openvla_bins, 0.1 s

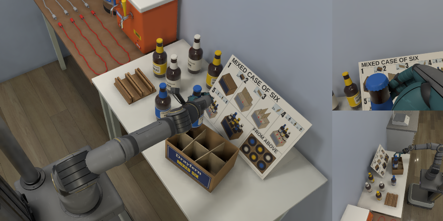R 106 -49 1138, -18 -26 95, 98 -17 13, 26, tips 12 19 104, 17 57 105, 3 58 105. Base. Camera 1204, 0 -61 -80

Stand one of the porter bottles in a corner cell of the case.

128 130 132 128 128 128 36 127 128 128 128 128 128 128 128 128 128 128 128
